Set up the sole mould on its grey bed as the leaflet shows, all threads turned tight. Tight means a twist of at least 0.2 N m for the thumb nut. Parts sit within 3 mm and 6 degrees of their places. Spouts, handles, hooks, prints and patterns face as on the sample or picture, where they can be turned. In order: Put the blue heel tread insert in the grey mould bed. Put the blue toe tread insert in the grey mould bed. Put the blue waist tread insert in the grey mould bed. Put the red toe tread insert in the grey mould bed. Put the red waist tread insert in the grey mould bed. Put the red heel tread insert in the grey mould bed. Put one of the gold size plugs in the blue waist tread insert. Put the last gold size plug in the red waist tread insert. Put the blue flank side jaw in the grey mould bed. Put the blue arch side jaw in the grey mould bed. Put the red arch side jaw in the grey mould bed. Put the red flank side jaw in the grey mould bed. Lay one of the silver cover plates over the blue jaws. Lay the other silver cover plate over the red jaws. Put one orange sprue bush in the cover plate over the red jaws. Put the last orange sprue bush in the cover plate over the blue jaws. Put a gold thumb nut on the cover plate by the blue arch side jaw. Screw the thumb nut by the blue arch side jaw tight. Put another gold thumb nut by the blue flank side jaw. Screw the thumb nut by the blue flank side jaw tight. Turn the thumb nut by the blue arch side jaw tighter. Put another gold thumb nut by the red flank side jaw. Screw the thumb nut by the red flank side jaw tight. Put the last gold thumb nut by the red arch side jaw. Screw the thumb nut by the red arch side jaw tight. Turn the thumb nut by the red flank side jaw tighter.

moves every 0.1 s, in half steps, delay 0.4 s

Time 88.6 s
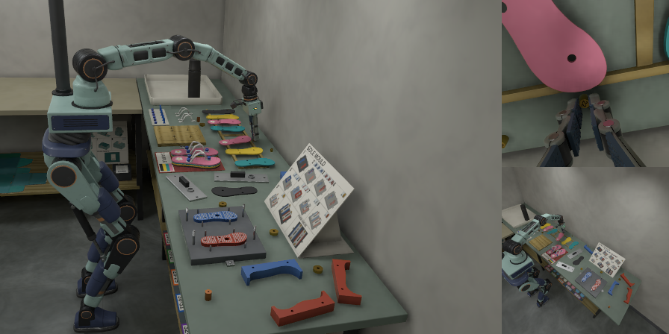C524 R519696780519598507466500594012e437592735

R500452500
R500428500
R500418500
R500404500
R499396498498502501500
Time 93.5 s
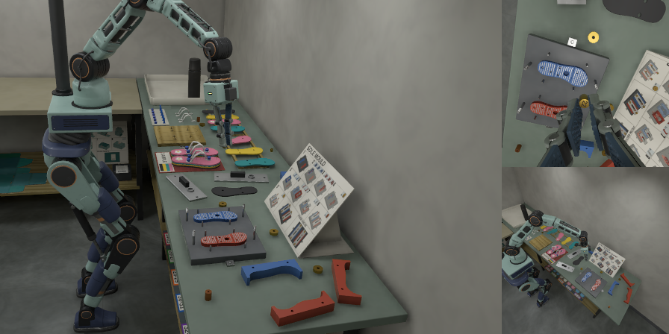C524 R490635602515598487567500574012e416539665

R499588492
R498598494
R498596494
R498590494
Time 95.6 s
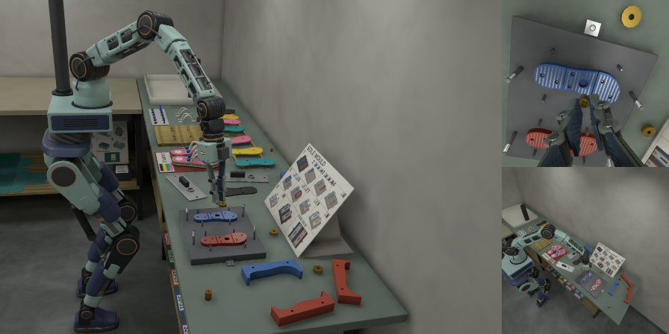C524 R488677588514598487570500571012e427560650

R500508500
R500508500
R500510500
R500512500
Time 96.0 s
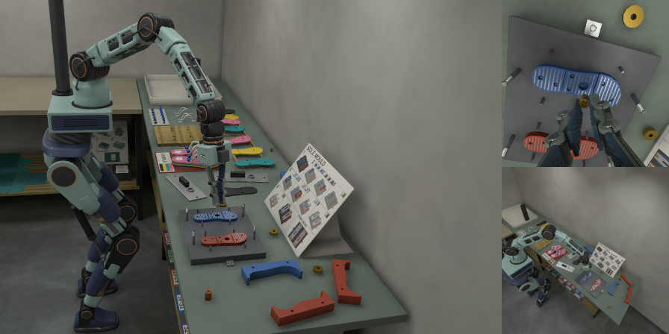C524 R488679588514598486570500571012e428562650

R500510500
R500510500
R500510500
R500510500
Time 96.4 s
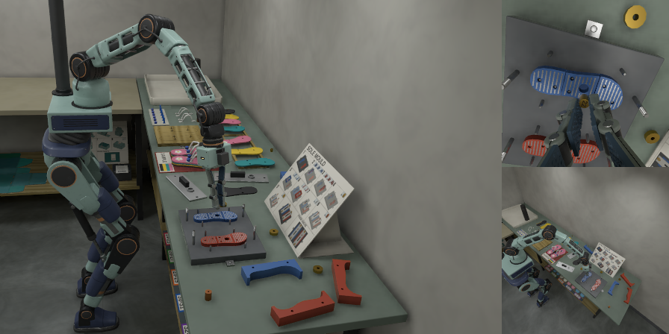C524 R488681588514598486570500571012e428563649

R500510500
R500510500
R500510500
R500510500
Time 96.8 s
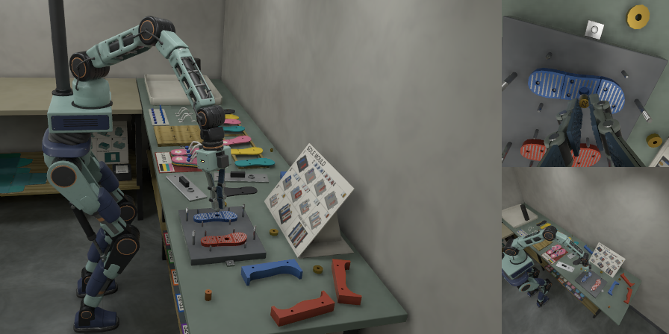C524 R488684588514598486570500571012e429564649

R500510500
R500510500
R500510500
R500510500
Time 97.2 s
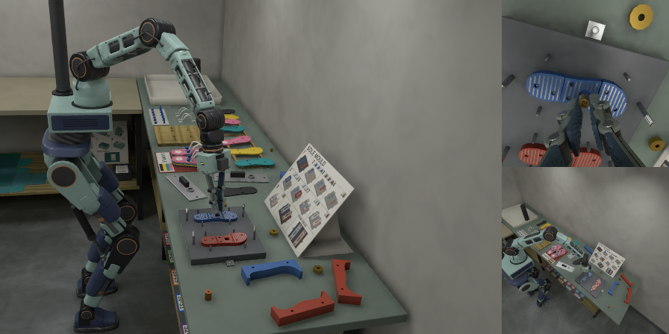C524 R488686588514598486570500571012e429565648

hold
hold
hold
R500500500500500500510
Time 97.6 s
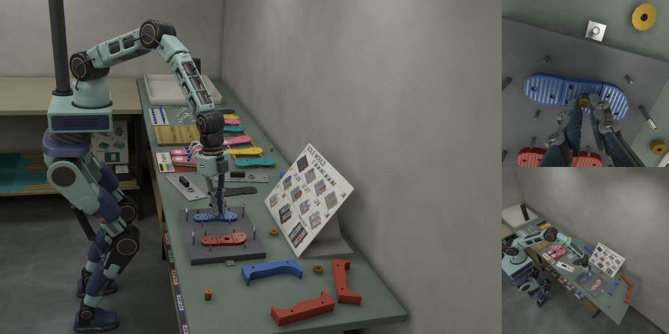C524 R488688588514598486570500571012e429567648

R500500500500500500506
hold
hold
hold
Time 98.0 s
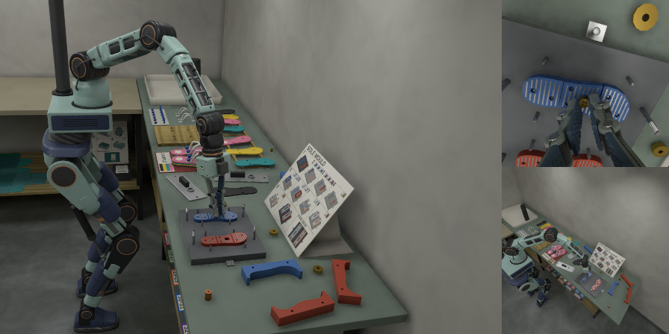C524 R488689588514598486570500571012e430567647

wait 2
R500476500
R501454502500500500509
R501442504500498500500
R501446510
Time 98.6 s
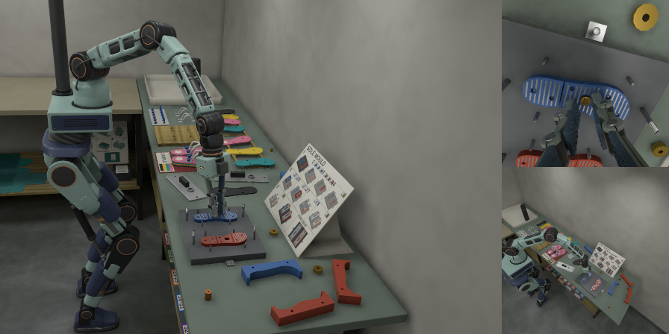C524 R488689588514598486570500571018e430567647

R508460529500496500500
R515482548500492500500
R522496569500486500500
R525500582500484500500
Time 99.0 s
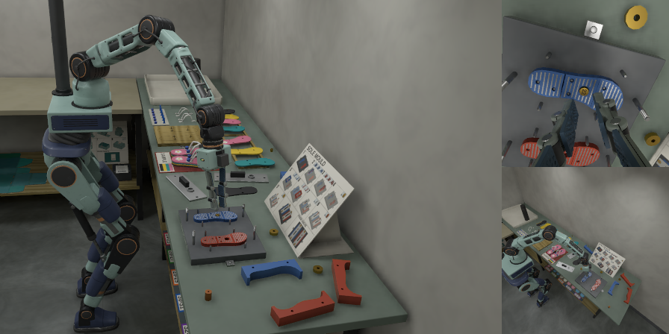C524 R488681588515598486570500571027e428562649

R527500594500482500500
R531502601499482498500
R532500603499482498500
R530500604500480500500
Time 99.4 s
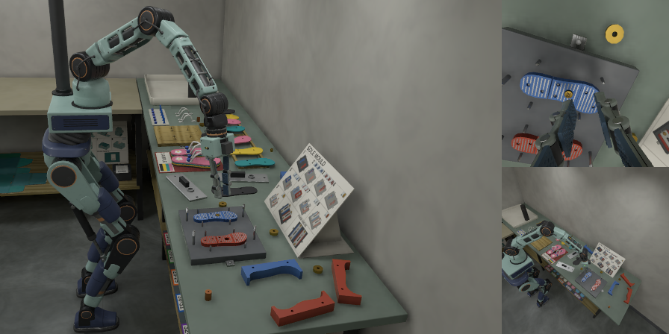C524 R491676598516598487565499576027e427556655

R530500604500480500500
R530502604499482498500
R532502603499482498500
R532502603500480500500
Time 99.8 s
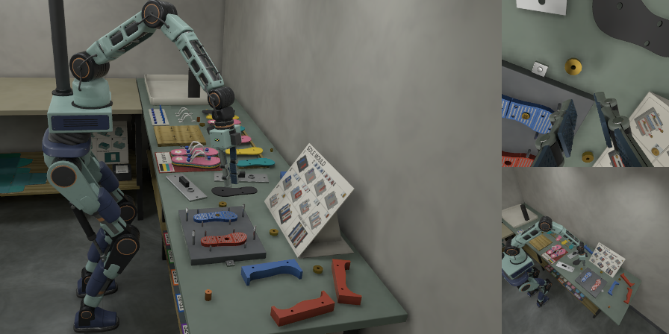C524 R497676620518598489555499584027e428552665

R529500600500480500500
R530500602499482498500
R531500606501482497500
R531502601499480498500
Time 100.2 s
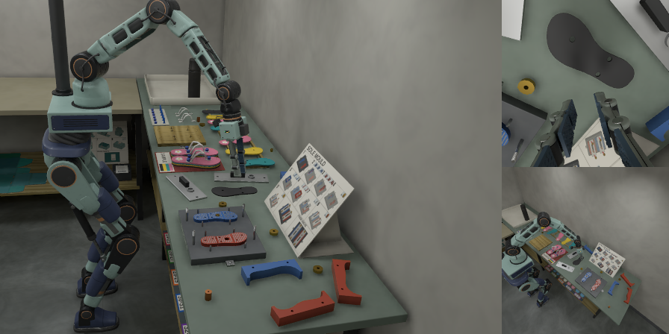C524 R504676642520597491542500591027e430550676

R531502601499480498500
R530502604501482497500
R530500602502482499500
R529500600500480500500
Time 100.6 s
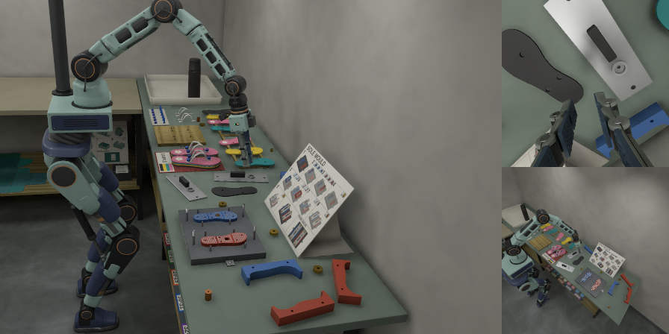C524 R511676665522597493528500596027e431550686

R530502602499480498500
R531502606501482497500
R531500606501482497500
R530500604501480497500
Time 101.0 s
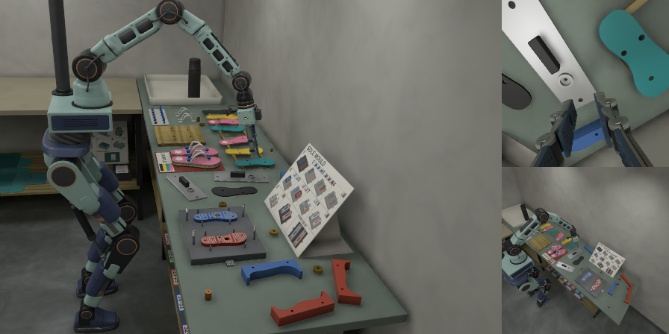C524 R517676687524597497514500599027e433553696

R530502604499480498500
R531502601499482498500
R530502602501482497500
R528502598501482497500
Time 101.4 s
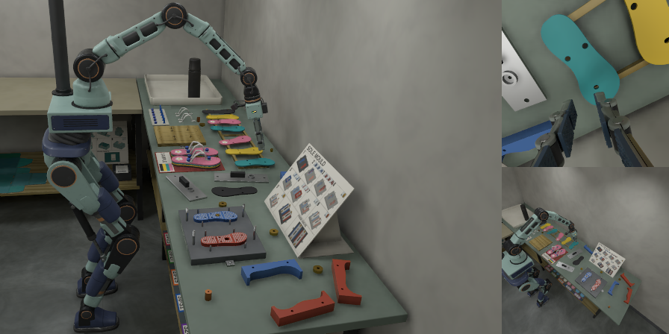C524 R524676710525597500500500600027e435558705

R526506593501482497500
R524512581501484497500
R516528558501490497500
R510542541501492497500
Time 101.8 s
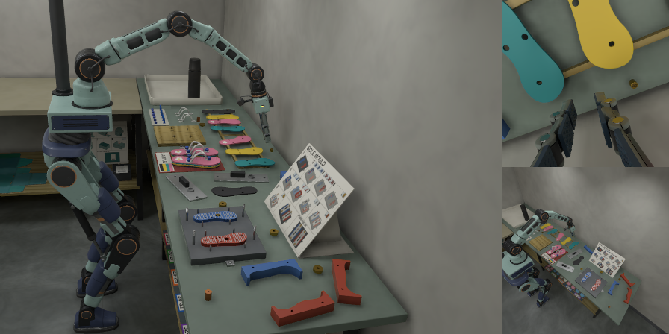C524 R531677732526597503486500599027e437567714

R509544525
R507532513502498499500
R502518506
hold
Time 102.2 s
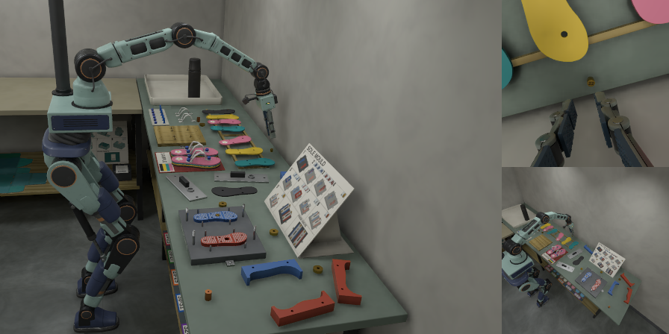C524 R535680749526596507475500597027e440578720

hold
hold
hold
R503502497500504500500
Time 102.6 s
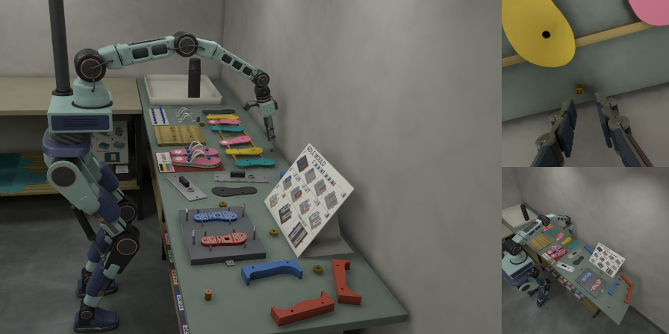C524 R537687753526596508473500596027e442586722

R507506495500510500500
R507514495500512500500
R505520496500510500500
R503528497500506500500
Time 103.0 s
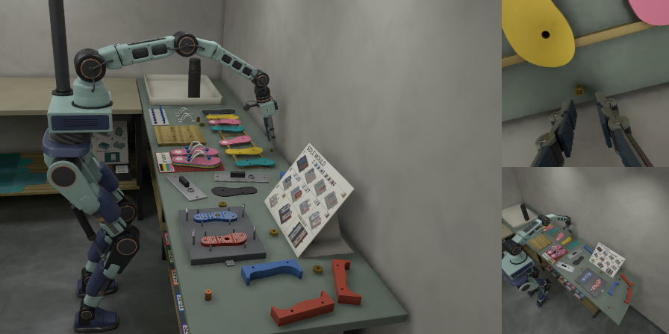C524 R537687753526596508473500596027e442585722

R504530499
R500528500
R500520500
R500510500
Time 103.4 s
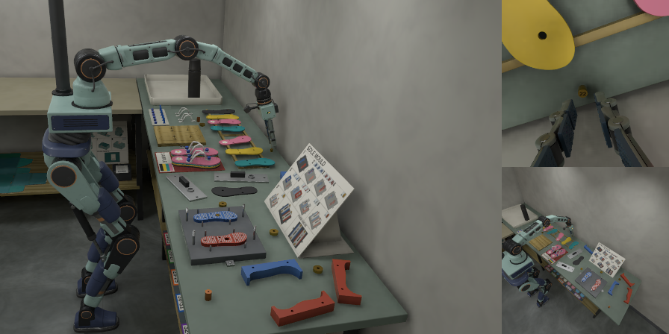C524 R538690752527596506480500598027e442589722

hold
hold
R500500500500500500473
hold
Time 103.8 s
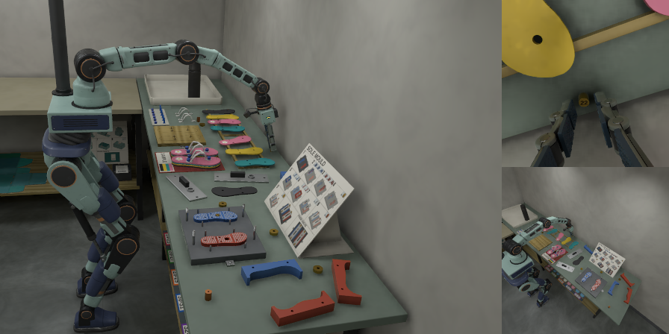C524 R538696752527596506481500598027e443593723

hold
hold
hold
hold
hold
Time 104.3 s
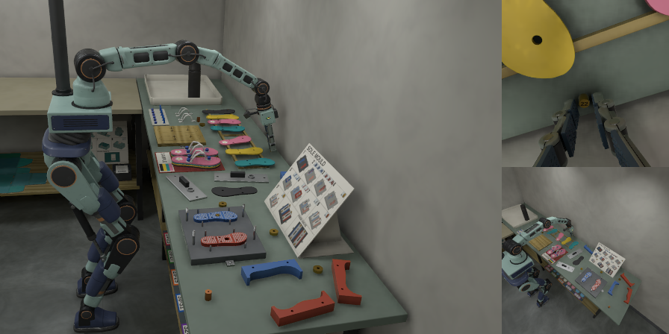C524 R538696752527596506481500598016e443594723

hold
R500476500
R500452500
R500432500
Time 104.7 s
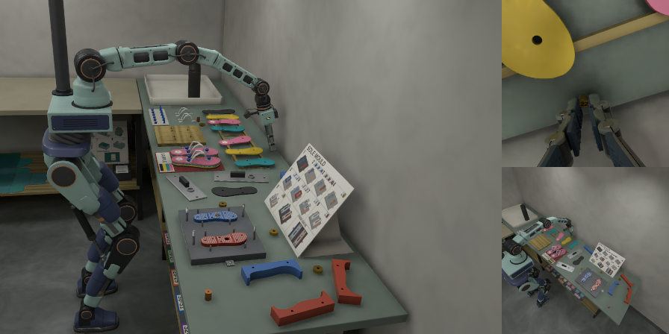C524 R538696752527596506481500598012e443594723

R500432500498502501500
R500440500498508501500
R498458501500514500500
R500474500500518500500
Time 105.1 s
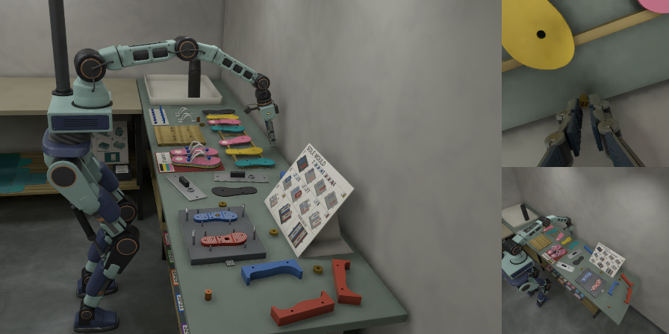C524 R538689752527596506481500598012e442590723

R502484499500522500500
R500490500500520500500
R501492502500516500500
R500494500500510500500
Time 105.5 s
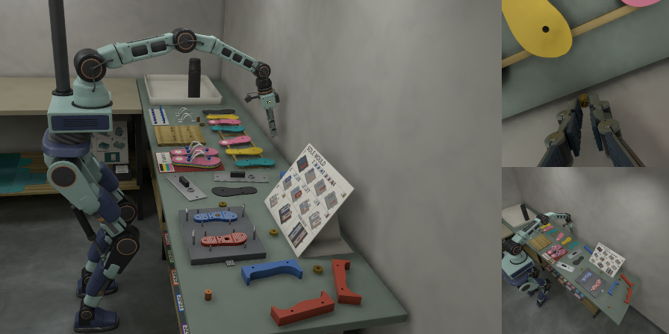C524 R538678752527596503488500599012e440582723

hold
hold
hold
B500499500
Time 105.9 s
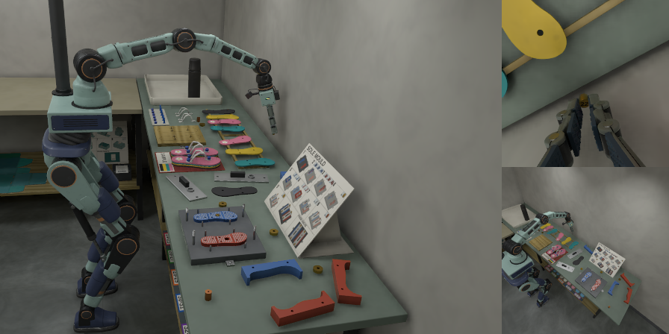C524 R538675752527596500502500600012e439583725

B500497500
B500493500
B500490500
B500486500
B500483500
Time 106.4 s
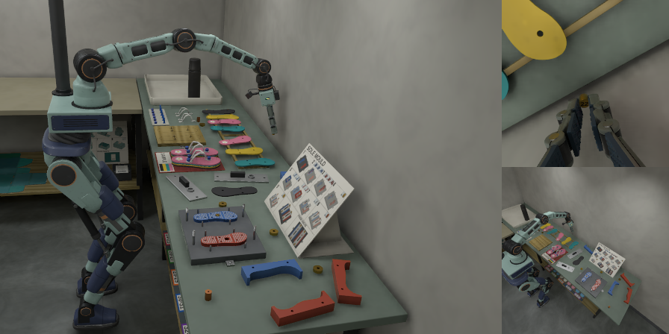C524 R538675751527596499502500600012e439583726

B500480500
B501477500
B501474500
B500472500
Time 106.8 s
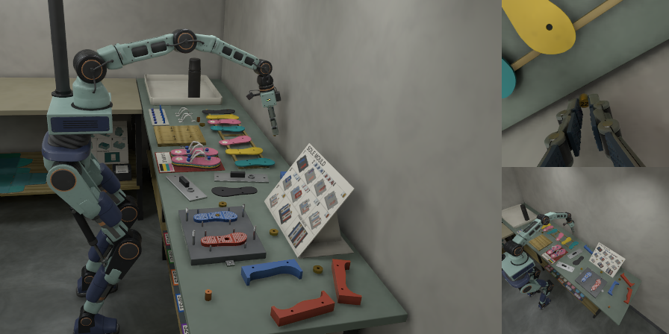C524 R540675747527596499502500600012e440583722

B500470500
B500467500
B501465500
B501464500
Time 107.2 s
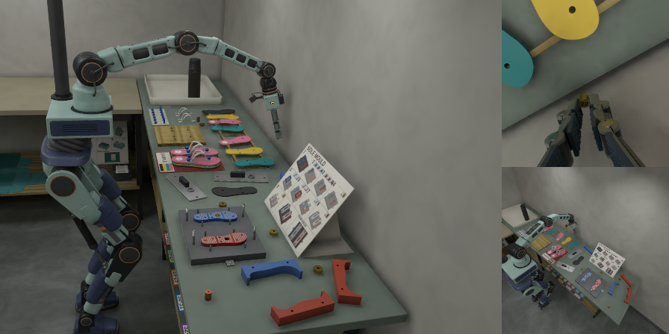C524 R543675736527596499502500600012e443583712

B501463500
B500462500
B500462500
B500462500
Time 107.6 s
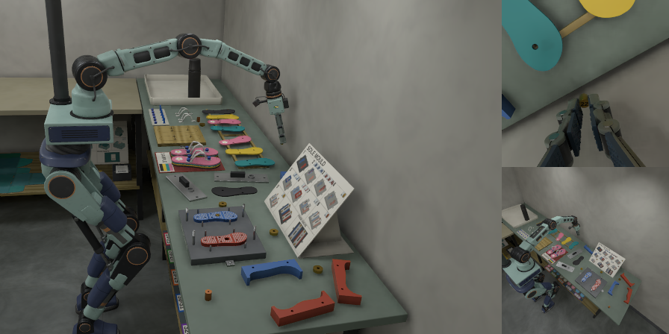C524 R547675722527596499502500600012e447583698

B501461500
B501461499
B501463499
B500464500
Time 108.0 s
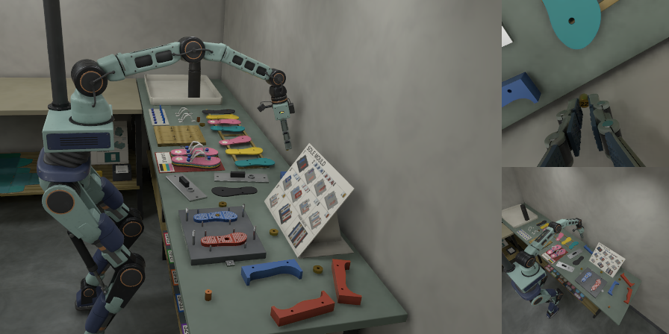C524 R551675706527596499502500600012e452583682

B500466500
B500467500
B501468500
B501470500
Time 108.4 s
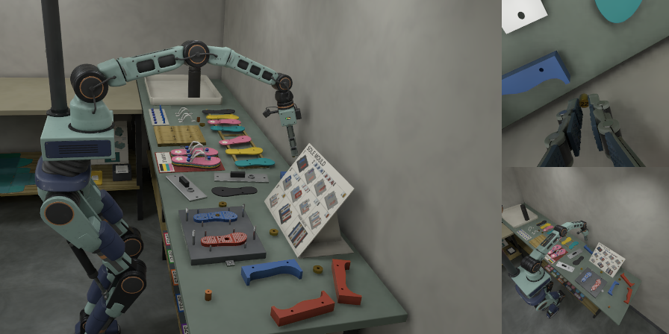C524 R556675690527596499502500600012e457583666

B500474500
B500476500
B500479500
B500482500
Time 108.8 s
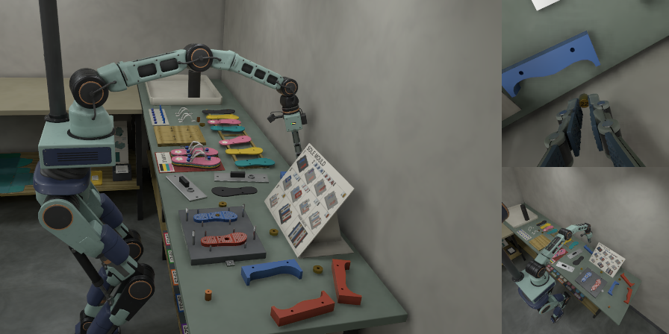C524 R560675676527596499502500600012e461583652

B500485500
B501488500
B501492500
B500496500
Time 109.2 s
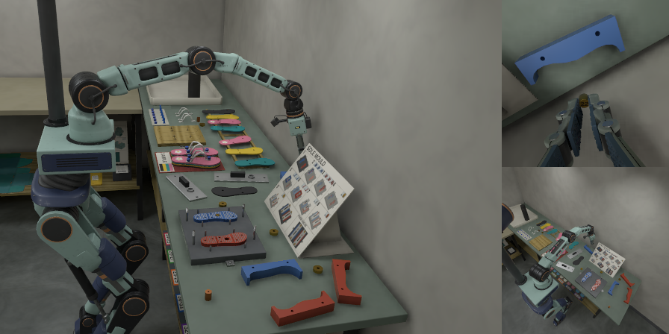C524 R563675666527596499502500600012e464583642

hold
hold
hold
hold
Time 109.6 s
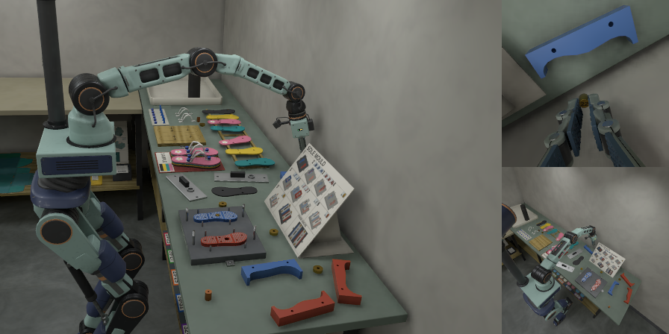C524 R565675662527596499502500600012e465583637

R500476500
R500452500500502500500
R495428498500510500500
R491420493500520500500
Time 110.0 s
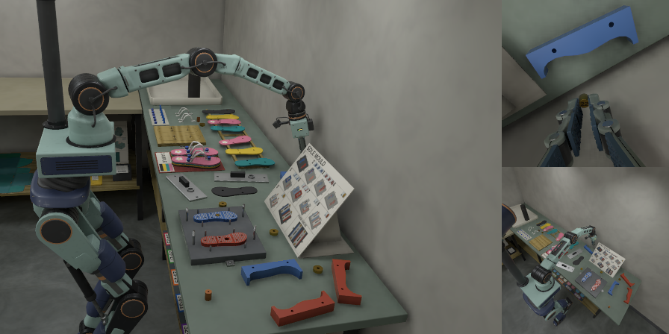C524 R564675662527596499502500600012e465583636

R488404489500528500500
R486398490500530500500
R487406492500530500500
R488416491498528501500
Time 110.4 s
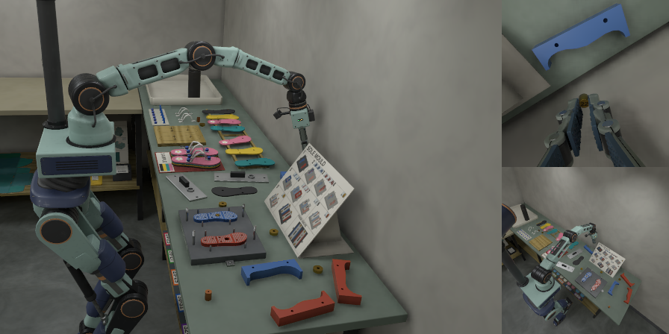C524 R564664662528596498507500600012e464578636

R490438491498526501500
R490456489500526500500
R488476485500530500500
R486492479500536500500
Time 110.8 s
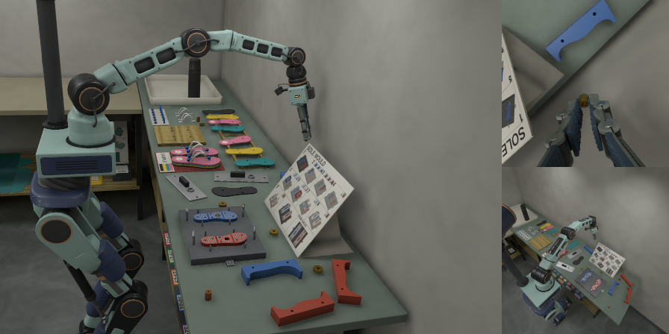C524 R561643660527596492529499596012e460569637

R486502471500546500500
R484500465500552500500
R484500459500554500500
R480500454500554500500
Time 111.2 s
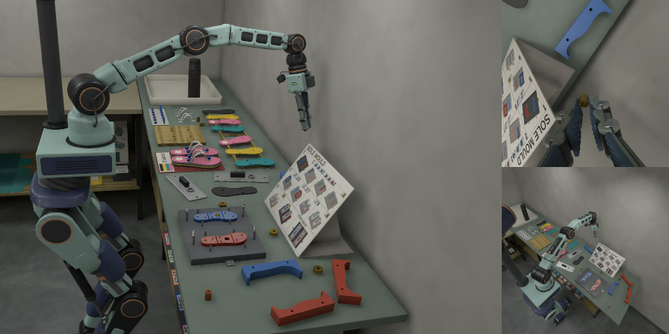C524 R558635657524596486549500587012e459567638

R474500445500554500500
R467500437500554500500
R458500430500556500500
R452498424500556500500
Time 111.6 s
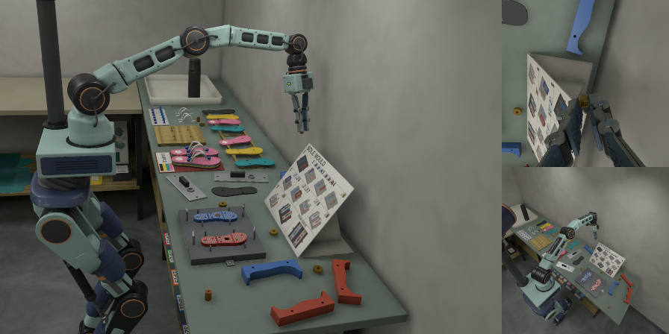C524 R555635649517596478579500562012e459568638

R445498416500556500500
R444500412500554500500
R442500408500552500500
R443498410498548501500
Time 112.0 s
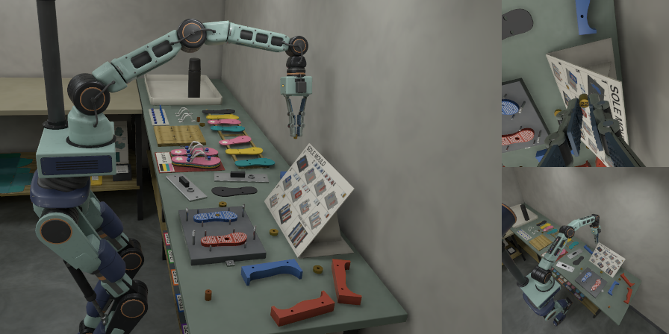C524 R547635635507596474597500524012e457563636

R440498409498548501500
R440500409500546500500
R440500407500544500500
R442498408498540501500
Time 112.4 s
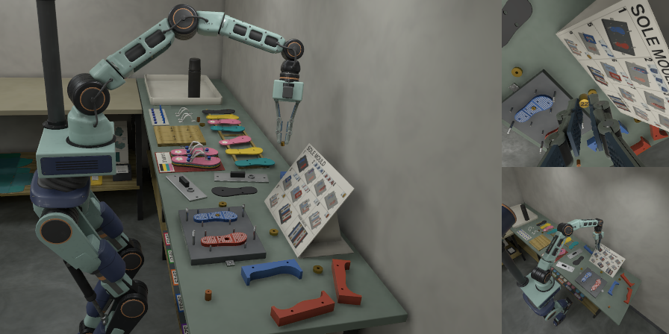C524 R535635616496596473599499484012e451553633

R442498408499540503500
R443500410501538502500
R442500408500536500500
R441498411500534500500
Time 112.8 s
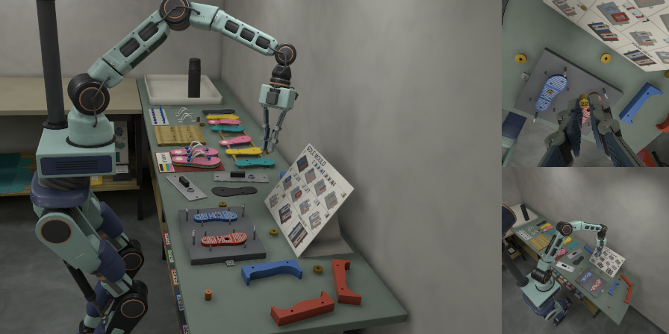C524 R521635595488596476588499452012e447545628

R446498417498532501500
R452502424498528501500
R462508439500522500500
R471516453500518500500
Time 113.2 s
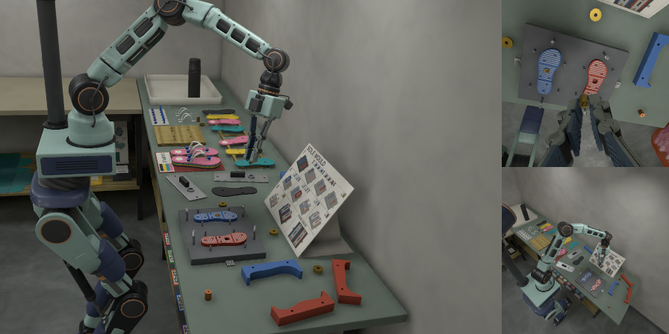C524 R509635576481596481571500429012e445540621

R484538472498510501500
R491564486498504501500
R495582493500502500500
R495594493500502500500
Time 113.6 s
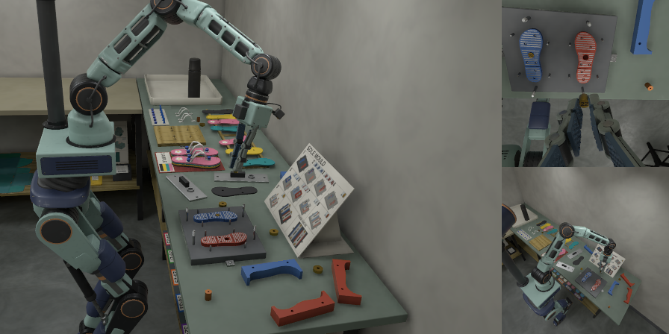C524 R499636560478596485555500417012e444538615

R497604492
R498604494499502498500
R497600497
R499588498
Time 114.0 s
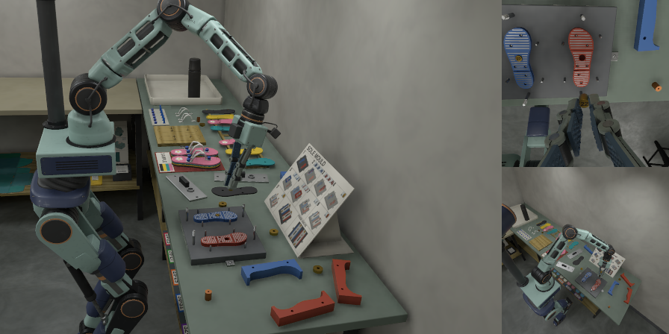C524 R497651557476596486552500414012e449542613

R500574500
R500558500
R500542500
R501528502
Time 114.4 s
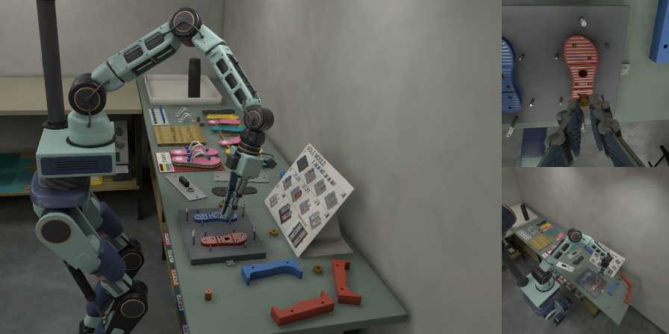C524 R496673556476596486550500414012e458553612

R501514502
R500502500
hold
hold
